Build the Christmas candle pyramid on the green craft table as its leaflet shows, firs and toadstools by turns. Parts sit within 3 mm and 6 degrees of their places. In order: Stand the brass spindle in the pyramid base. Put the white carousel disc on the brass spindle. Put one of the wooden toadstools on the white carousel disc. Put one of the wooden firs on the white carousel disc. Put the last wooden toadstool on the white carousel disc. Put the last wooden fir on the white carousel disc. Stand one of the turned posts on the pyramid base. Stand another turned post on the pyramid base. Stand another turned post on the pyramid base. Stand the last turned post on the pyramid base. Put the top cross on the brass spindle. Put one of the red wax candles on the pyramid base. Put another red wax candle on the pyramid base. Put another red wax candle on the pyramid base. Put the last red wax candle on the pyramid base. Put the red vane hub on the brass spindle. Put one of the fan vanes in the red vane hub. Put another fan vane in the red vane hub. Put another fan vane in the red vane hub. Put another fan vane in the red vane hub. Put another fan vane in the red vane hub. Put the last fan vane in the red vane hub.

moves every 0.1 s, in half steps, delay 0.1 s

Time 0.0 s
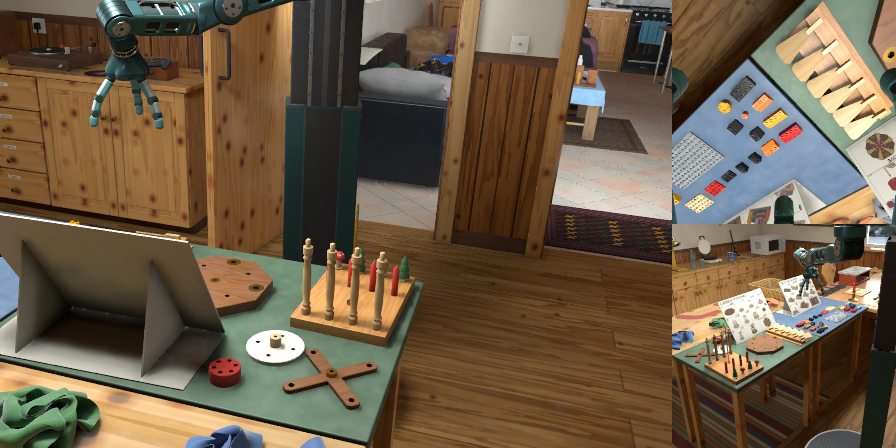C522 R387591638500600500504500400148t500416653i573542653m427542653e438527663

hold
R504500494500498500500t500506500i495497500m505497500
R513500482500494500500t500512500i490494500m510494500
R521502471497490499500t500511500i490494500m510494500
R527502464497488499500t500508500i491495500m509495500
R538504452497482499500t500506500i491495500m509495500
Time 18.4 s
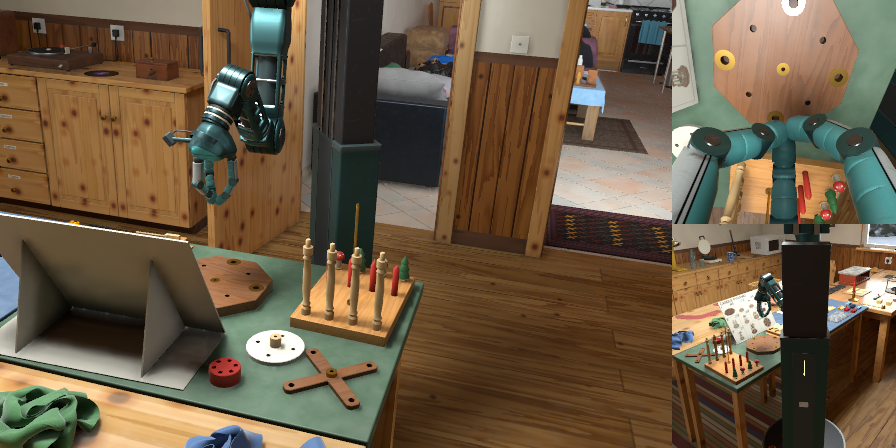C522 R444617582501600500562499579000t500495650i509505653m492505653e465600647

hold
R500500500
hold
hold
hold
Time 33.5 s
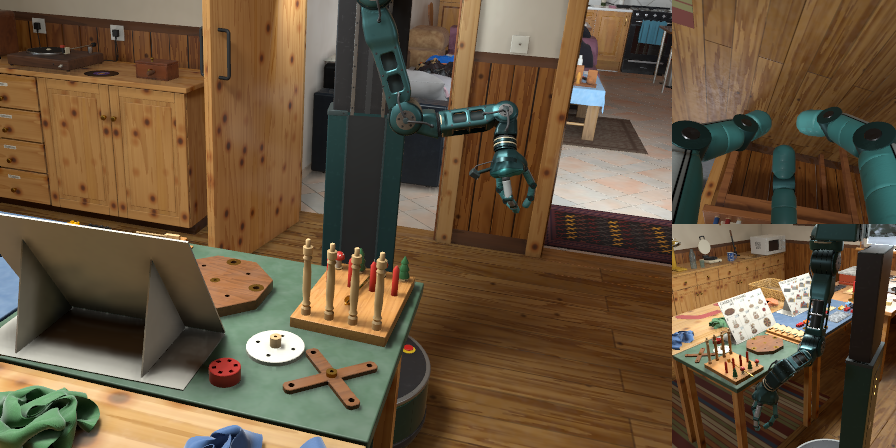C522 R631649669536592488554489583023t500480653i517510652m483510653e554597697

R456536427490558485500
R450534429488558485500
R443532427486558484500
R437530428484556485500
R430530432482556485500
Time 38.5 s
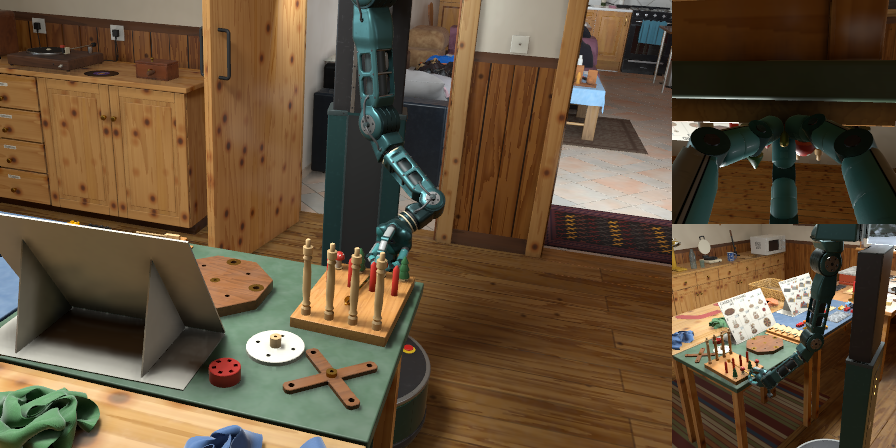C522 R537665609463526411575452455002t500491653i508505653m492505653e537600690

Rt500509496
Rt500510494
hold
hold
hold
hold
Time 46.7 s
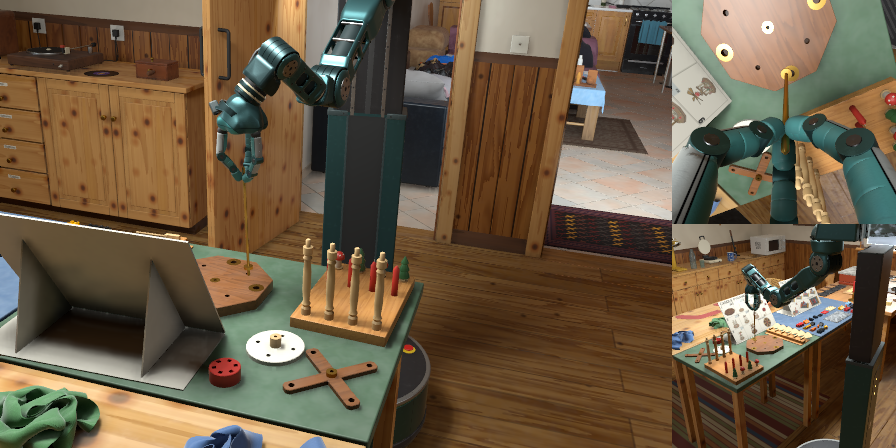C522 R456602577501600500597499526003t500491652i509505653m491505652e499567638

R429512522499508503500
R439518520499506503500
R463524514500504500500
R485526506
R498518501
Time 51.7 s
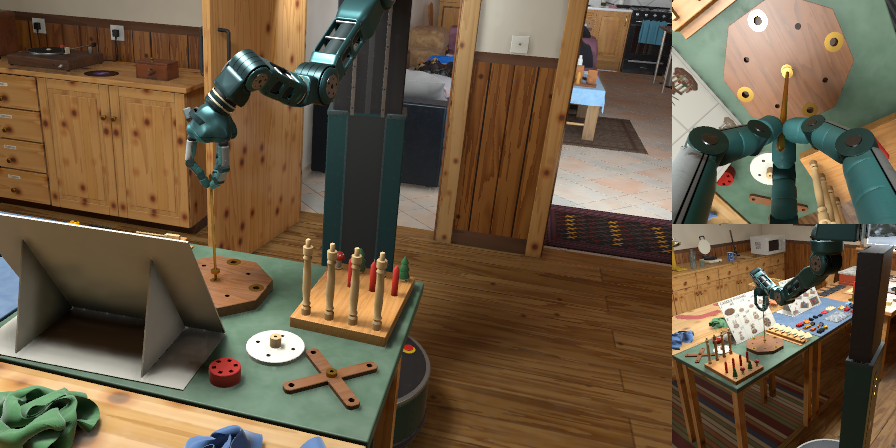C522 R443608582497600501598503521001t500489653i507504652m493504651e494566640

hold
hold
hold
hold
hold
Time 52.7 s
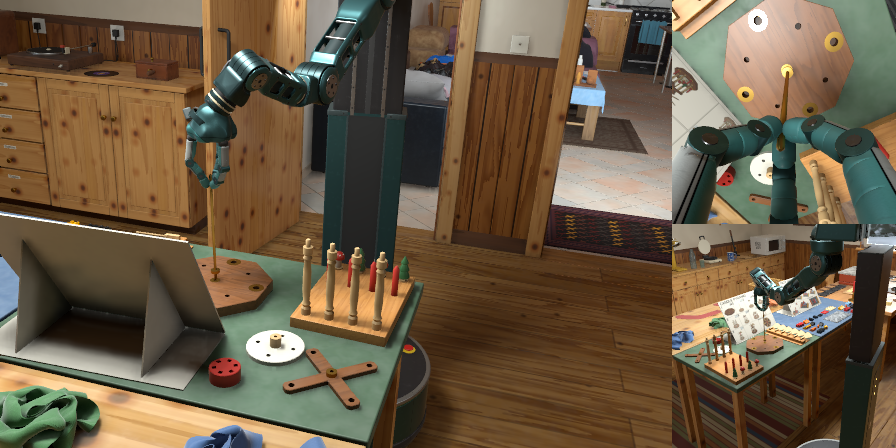C522 R443608581497600501598503521001t500489653i507504652m493504651e494566640

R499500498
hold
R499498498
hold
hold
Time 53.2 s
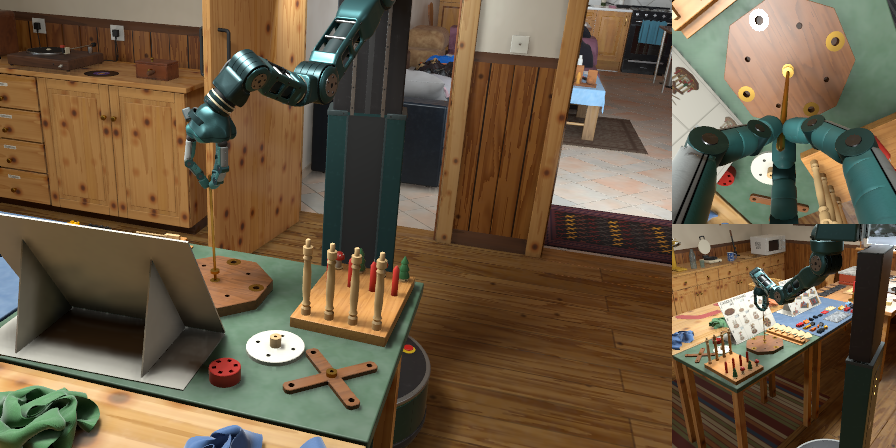C522 R443608581497600501598503521001t500489653i507504652m493504651e494565640

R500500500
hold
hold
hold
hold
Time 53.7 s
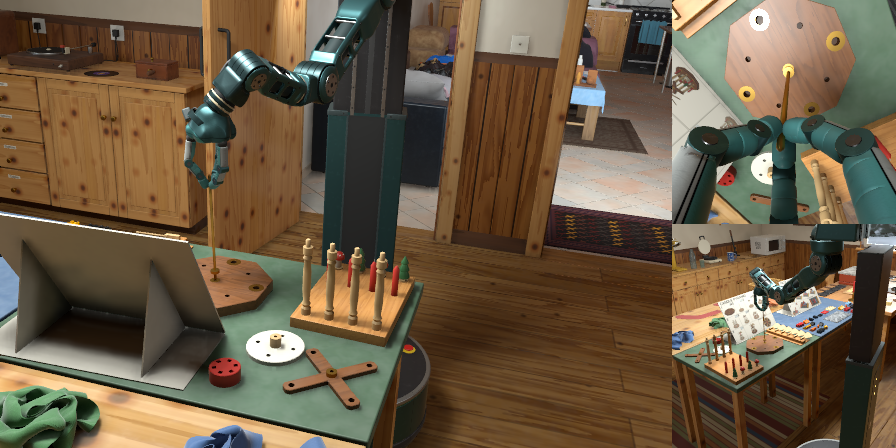C522 R443608581497600501598503521001t500489653i507504652m493504651e494565640

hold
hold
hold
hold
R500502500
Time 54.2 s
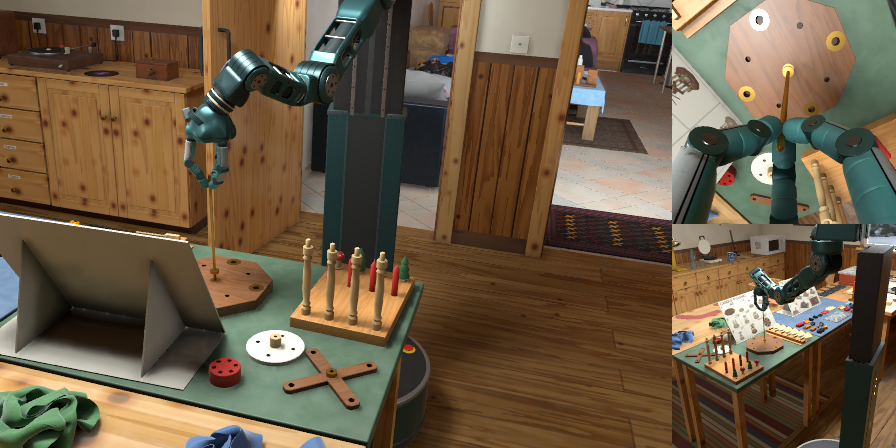C522 R443608581497600501598503521001t500489653i507504652m493504651e494565640

R500504500
R500504500
R500504500
R500504500
R501506502
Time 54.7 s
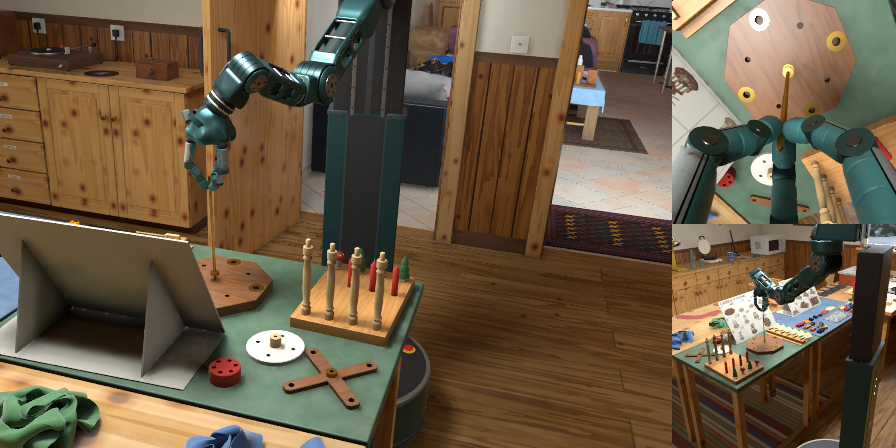C522 R443609581497600502598503521001t500489653i507504652m493504651e494566640

R503506501
R503506503
R505504502
R506506504
R506508504
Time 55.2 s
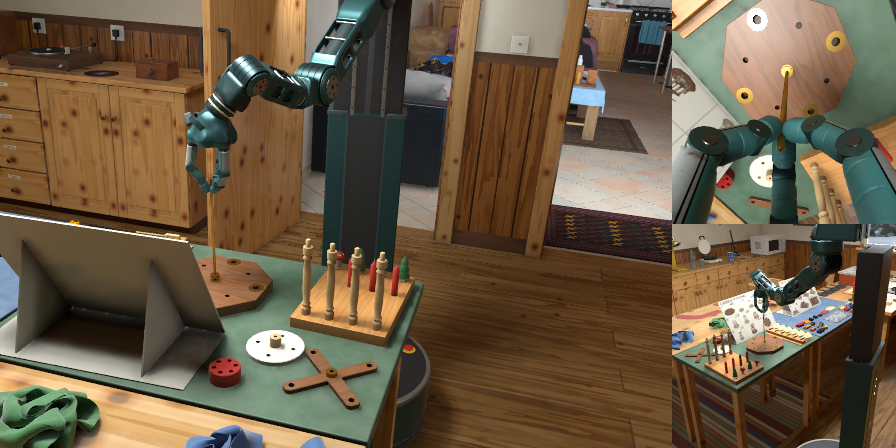C522 R444611581497600501598503521001t500489653i507504652m493504651e495567641

R503508503
R503508501
R501508502
hold
R500502500
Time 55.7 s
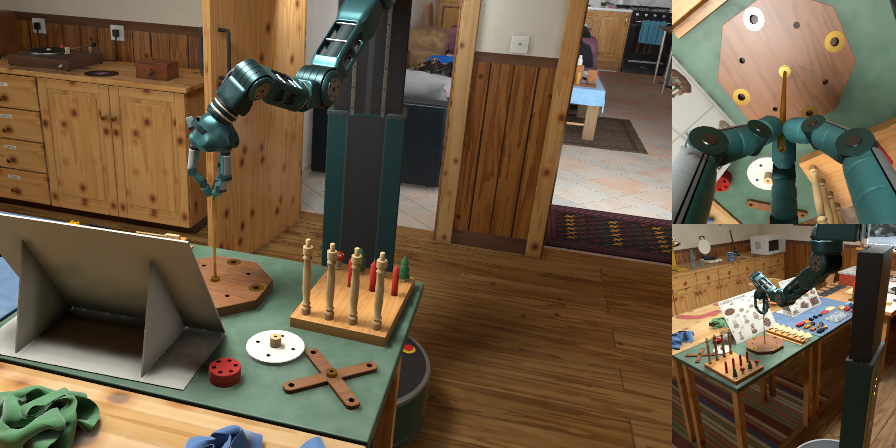C522 R444613582497600501598503521001t500490653i507504652m493504651e495568641

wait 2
Rt500507497i496498498m504498498
Rt500501500i499500500m501500500
Rt500499500i501500500m499500500
Rt500499499i502501500m498501500
Rt500498499i502501500m498501500
Rt500498500i502501500m498501500
Rt500493500i507504500m493504500
Rt500492500i509505501m491505501
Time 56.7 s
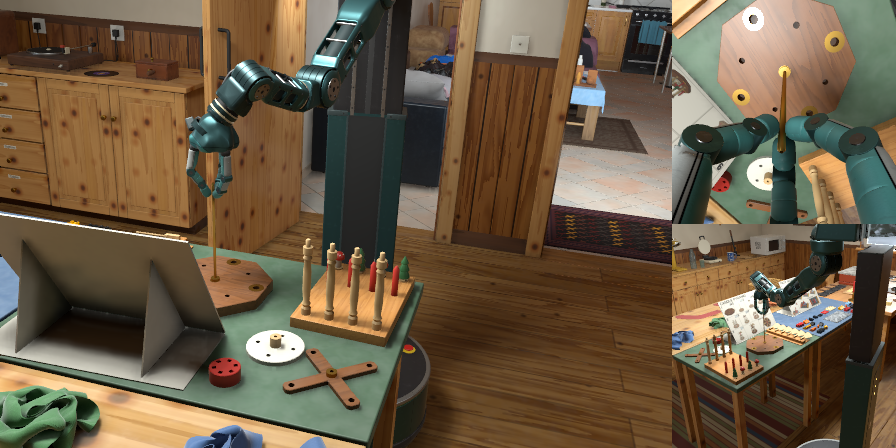C522 R444613582497600501598503521008t500486653i510506652m491505652e495568641

hold
hold
Ri502501500m498501500
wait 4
R500498500
hold
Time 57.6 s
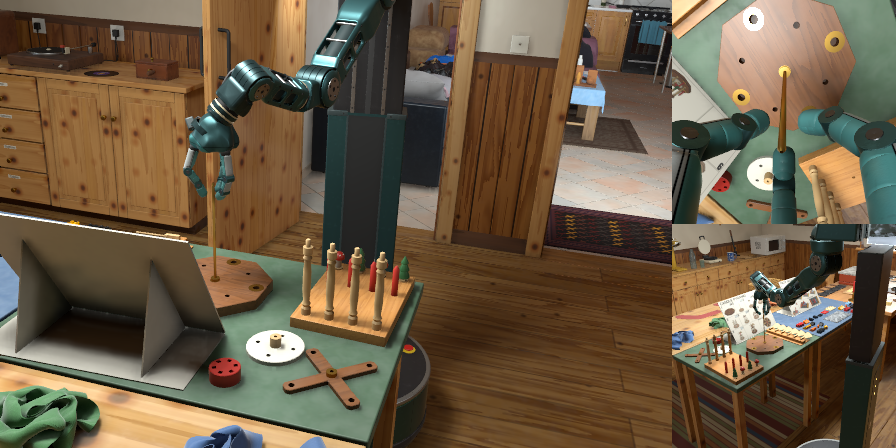C522 R444613582497600501598503521026t500478653i518511653m482511652e495568641

hold
hold
R500480500t500496500i504502500m496502500
R500462500
R500446500
R503444501
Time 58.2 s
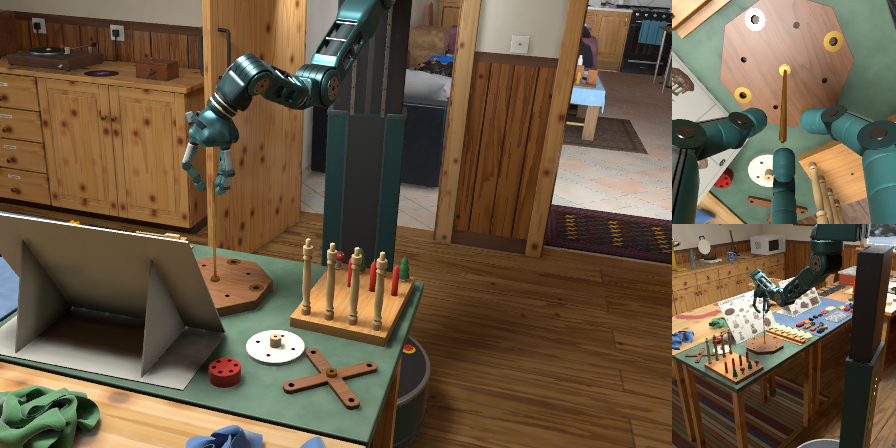C522 R444608582497600501598503521033t500475653i521512653m479512652e495567640

R502444499
R500454500
R500472500
hold
hold
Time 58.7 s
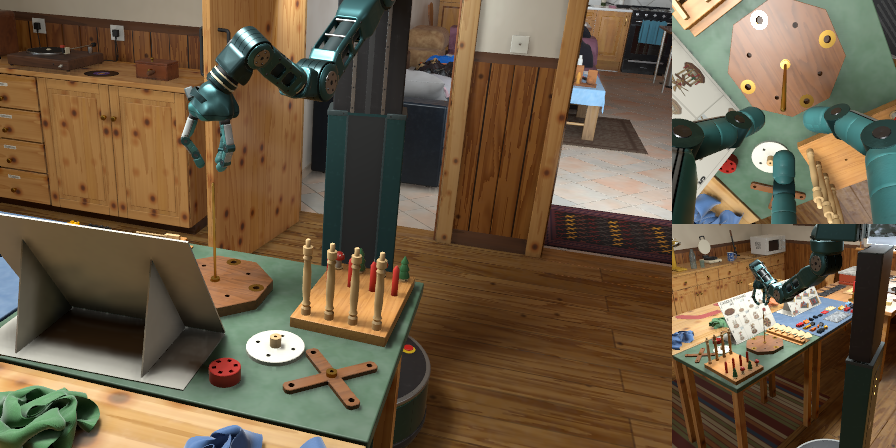C522 R444597582497600501598503521034t500474653i522513653m478513652e494564638

hold
B501500498
B505500490
B511500479
R497502499 B518499468
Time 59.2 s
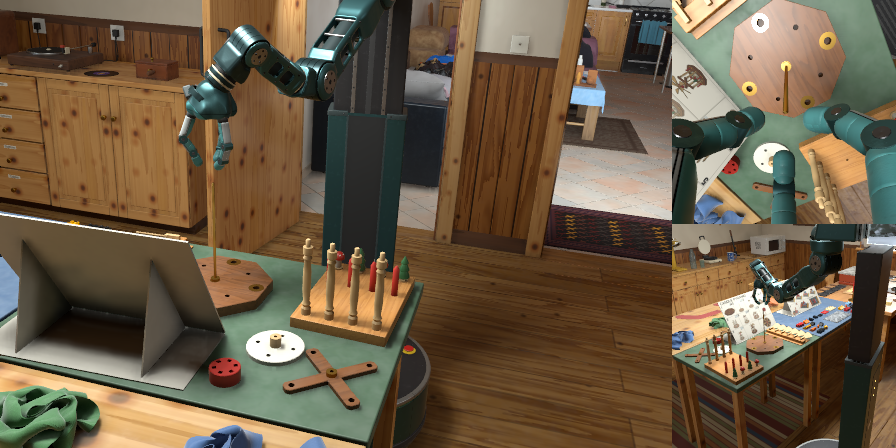C522 R441596583497600501598503519035t500474653i522513653m478513652e491564637

B523499458
B528499448
R497502499 B532498440
R496500501 B537498432
B540497427
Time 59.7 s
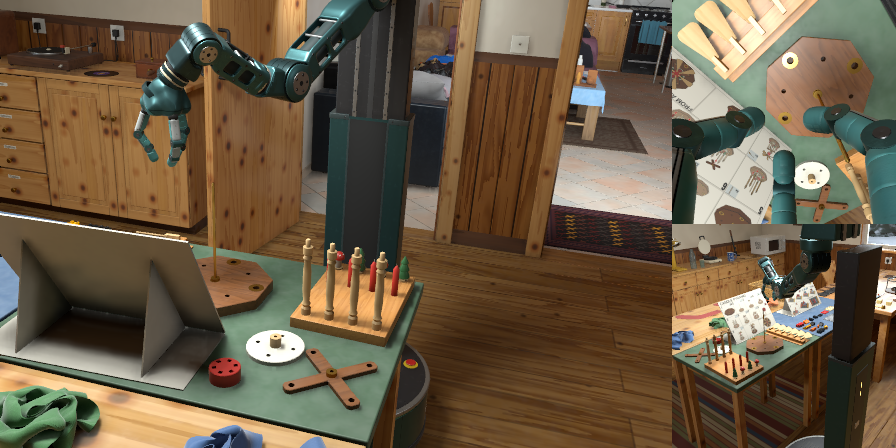C522 R413596588497600502600503499035t500474653i522513653m478513652e473564632

B542497422
B544497419
B545497419
R499500503 B545496417
B544496418
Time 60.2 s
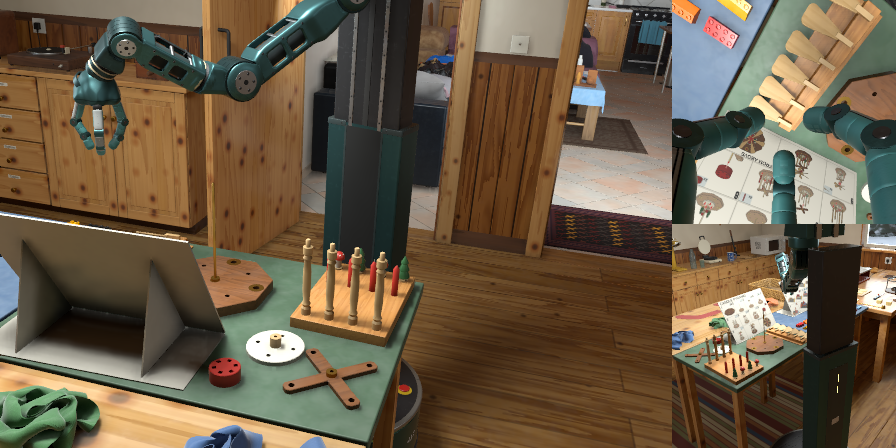C522 R373597605498600503595503470035t500474653i522513653m478513652e444563630

B542497423
B539497429
B536497433
R502498499 B533498441
B528498451
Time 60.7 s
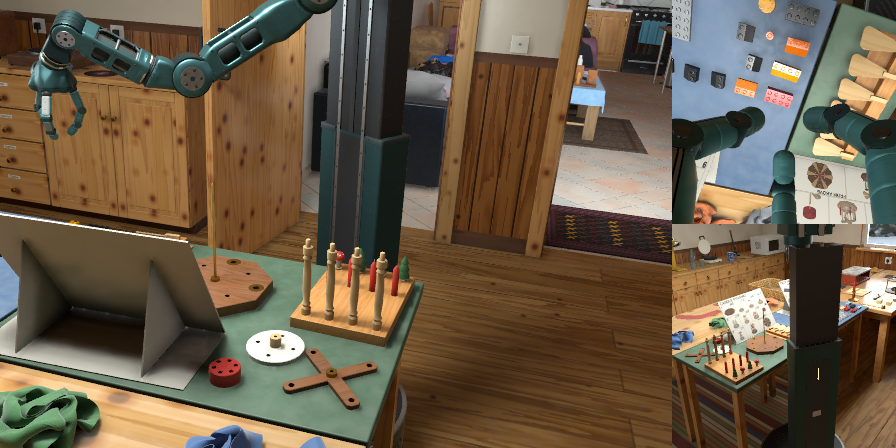C522 R345597630499600503584503446035t500474653i522513653m478513652e420563636

B523499459
B517499468
R504498500500500500500 B511499479
R504498499 B505499489
hold
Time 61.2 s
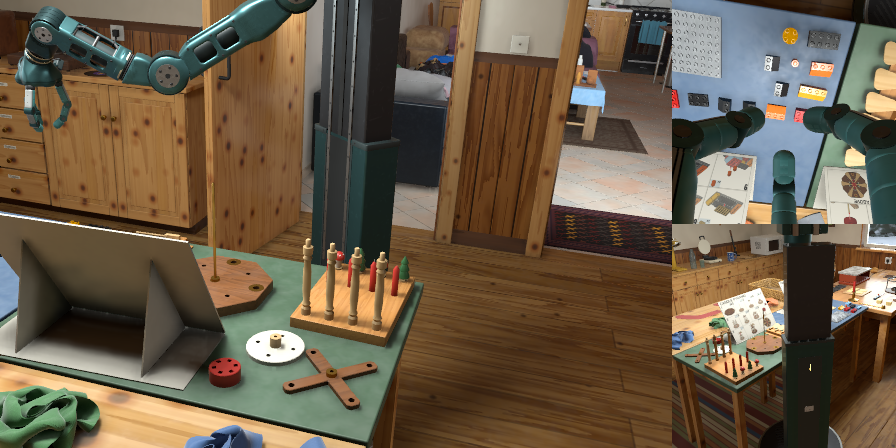C522 R335597641500600503579502438035t500474653i522513653m478513652e410563639

R504498499
hold
hold
hold
R511506489499496498500 B500500500
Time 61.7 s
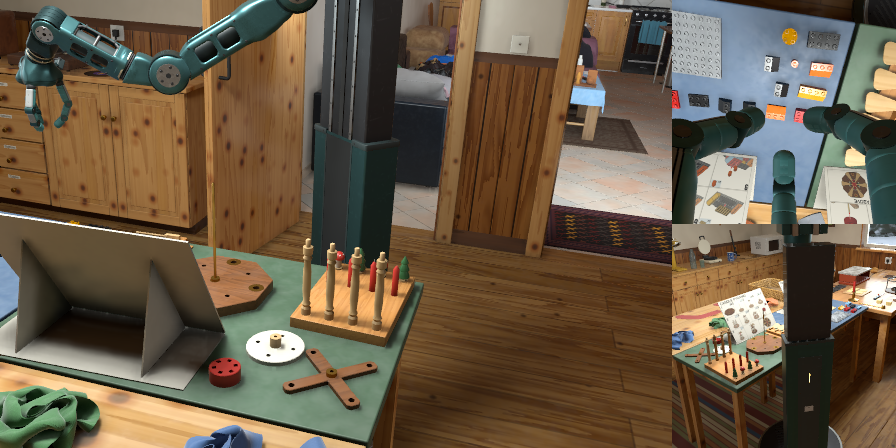C522 R336597641499600503579503438035t500474653i522513653m478513652e411563639

R528510479497490499500
R548516463497484499500
R565522450495478498500
R576530440494474496500
R583532435494472496500
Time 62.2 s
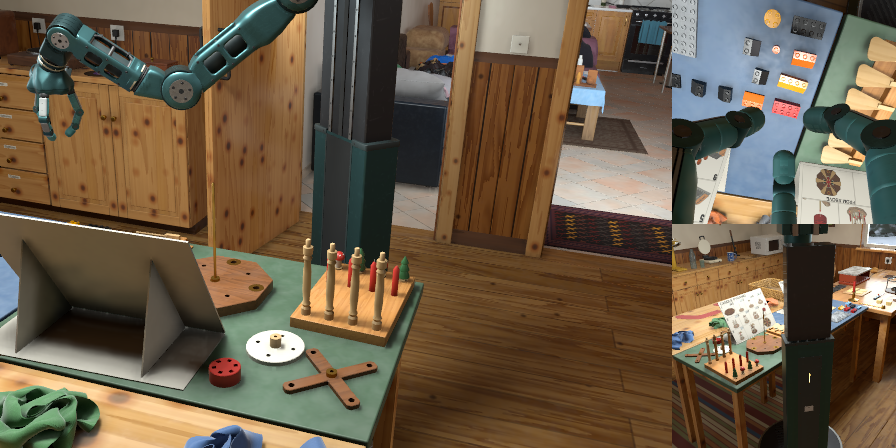C522 R349601630501600500587500451035t500474653i522513653m478513652e420574636

R584532432493470494500
R584532432492470495500
R584534434492470496500
R586534434492470496500
R586532434492470496500
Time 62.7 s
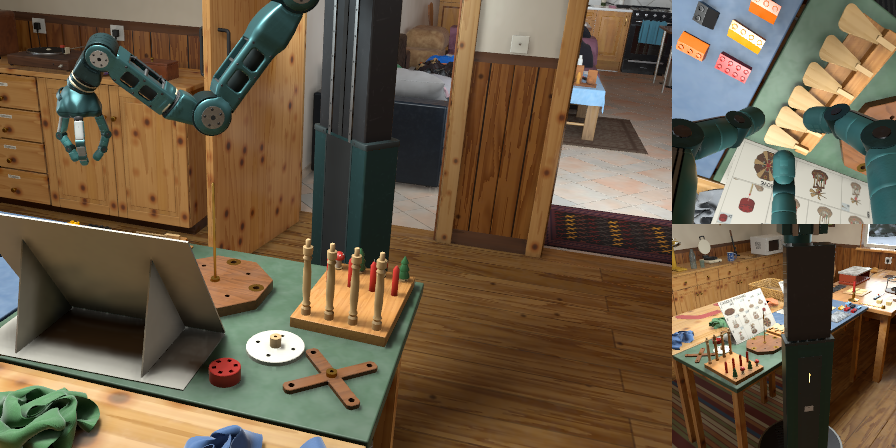C522 R371610613504600495597495477035t500474653i522513653m478513652e437587633

R584532432490470497500
R584532432490472497500
R584532432490472497500
R584532434490470497500
R584532434491470499500
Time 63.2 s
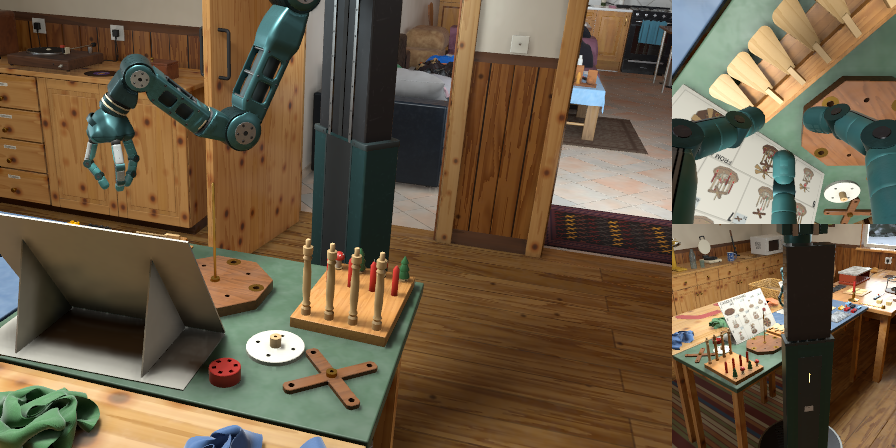C522 R393618595508599489600493504035t500474653i522513653m478513652e453594633

R584532434491470499500
R584534432489470500500
R584534432489472500500
R586532434489472500500
R586532434489472500500
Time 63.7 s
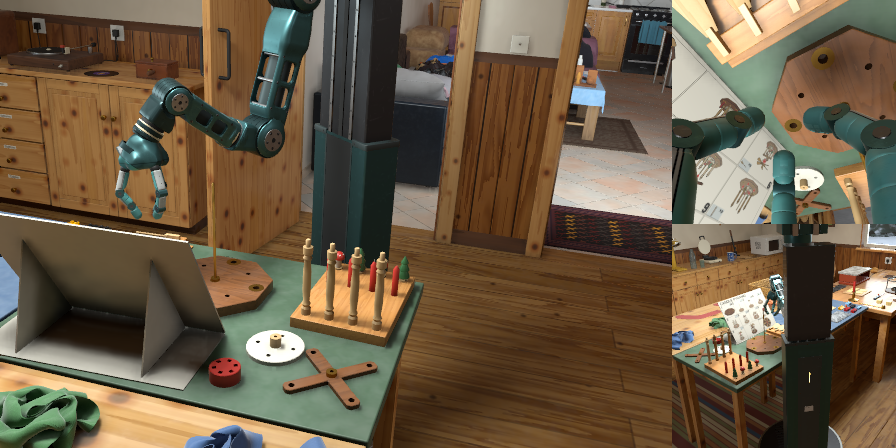C522 R416627577511598483595494531035t500474653i522513653m478513652e466598636

R584534434487472500500
R584534434487470500500
R584534434488470502500
R584534434488472502500
R584534434488472502500
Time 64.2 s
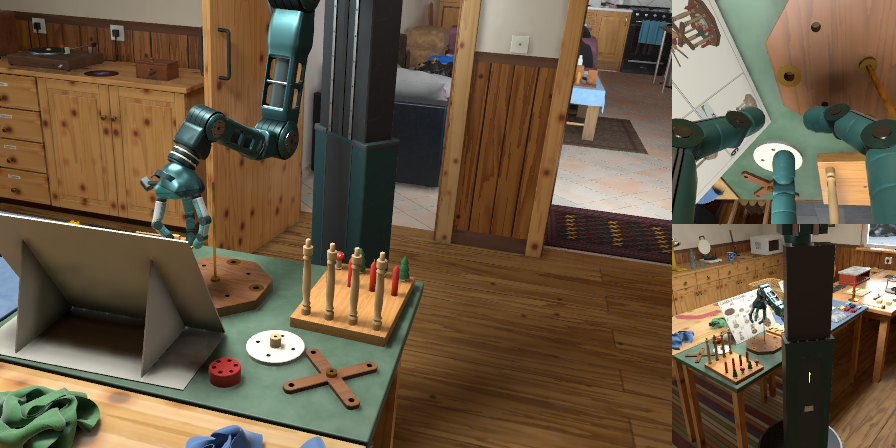C522 R438636559515596478584500555035t500474653i522513653m478513652e473599638

R585532436485472501500
R585532436485472501500
R585534436484472502500
R584534434484472504500
R585536436484474504500
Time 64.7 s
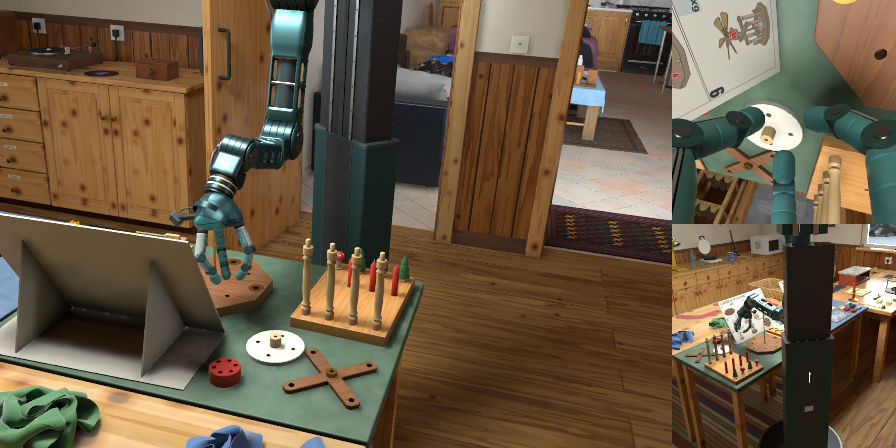C522 R461645542519594471567510574035t500474653i522513653m478513652e476599636

R583536437484474504500
R579540443484476502500
R568540449484478502500
R545540466490486502500
R523532481494492502500
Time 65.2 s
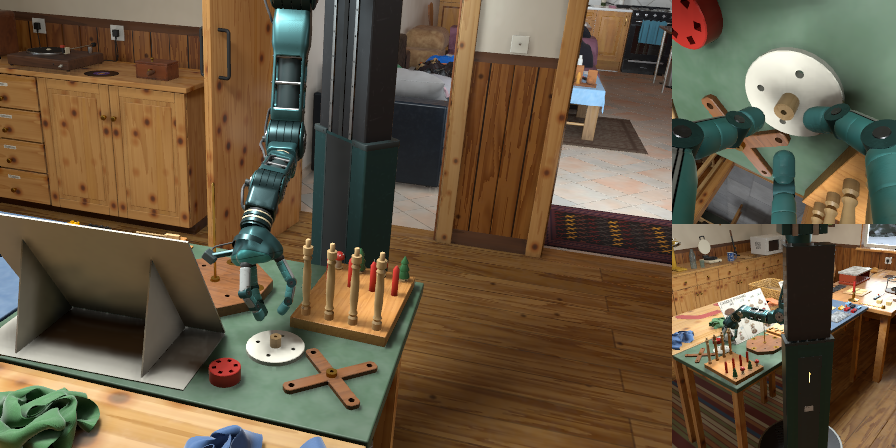C522 R479655528523590464551521584035t500474653i522513653m478513652e479598629

R508520493
hold
hold
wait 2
Ri497498501
hold
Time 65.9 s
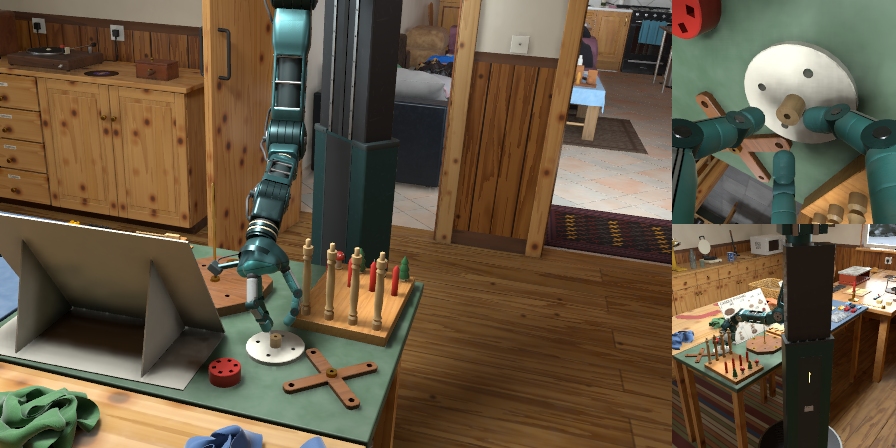C522 R481658527523590463549522584034t500474653i522513653m478513652e479597628

hold
Ri496498500
Ri495497499
Ri495497499
hold
hold
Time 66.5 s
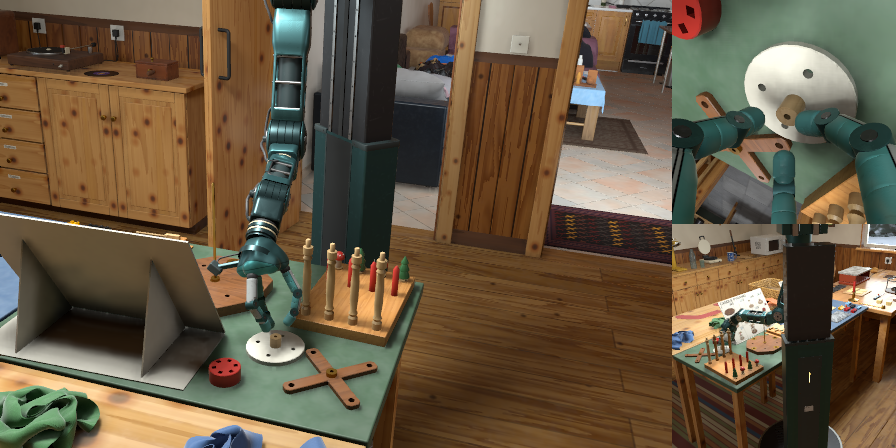C522 R480658527523590463549522584029t500474653i515508653m478513652e479597628

hold
R497514499499500498500
R497530499
R498536501
R500532500498500501500
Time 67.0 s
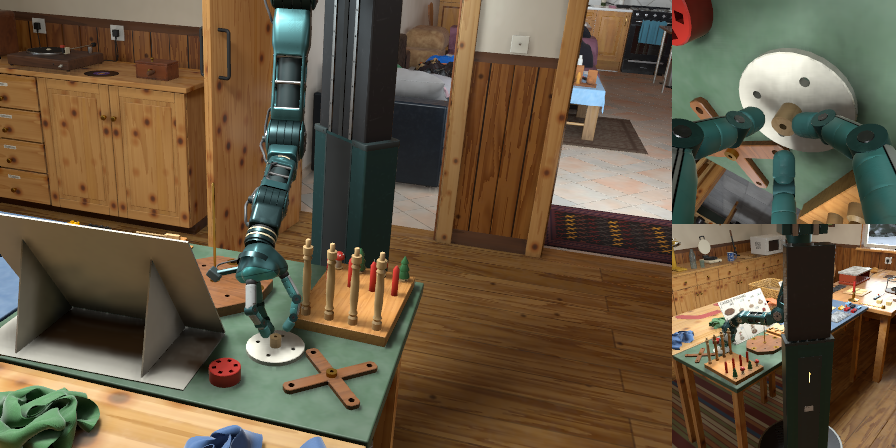C522 R480662527524590463550522584028t500474653i514508653m478513652e479597627

R500520500
hold
hold
Rt500508499i499500500m507496500
Rt500508500i495497501
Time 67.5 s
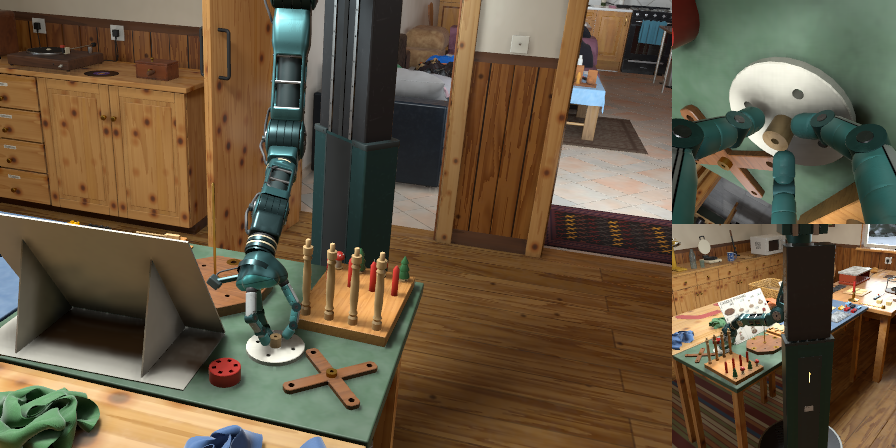C522 R480665527523590462550522584025t500476653i513507652m479512652e479597626

Rt500506500i493496501
Rm505497499
Rt500504499i495497498m507496498
Rt500506498i497498496m510494497
Rt500508497i501501498m511493496
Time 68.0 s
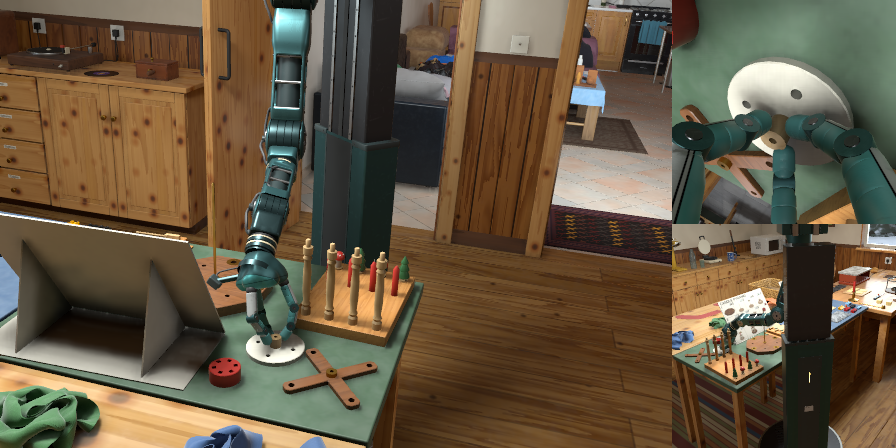C522 R480665527523590462549522584017t500480653i509505653m483510654e479597627

Rt500509496i504502498m512493494
R498500501t500510495i504502498m513492493
hold
hold
hold
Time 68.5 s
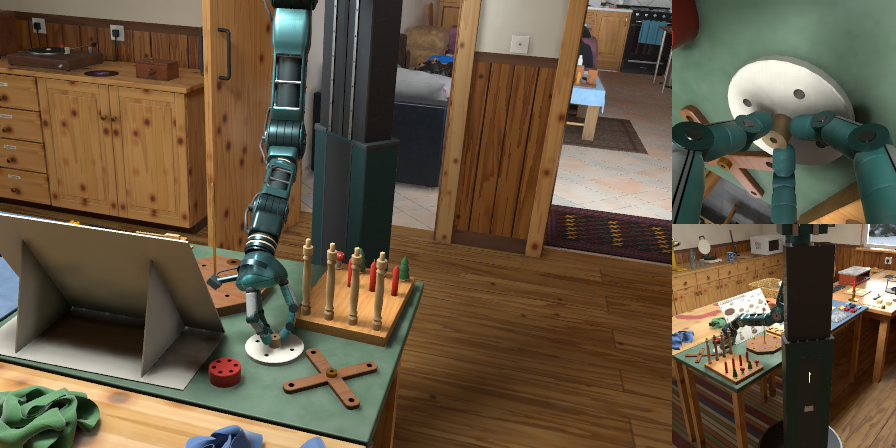C522 R480665527523590462549522584018t500481653i513507650m484509653e479597627

R499478503500502500500
R493456505503506501500
R483432511503516503500
R470416518506526504500
R459406522507536506500
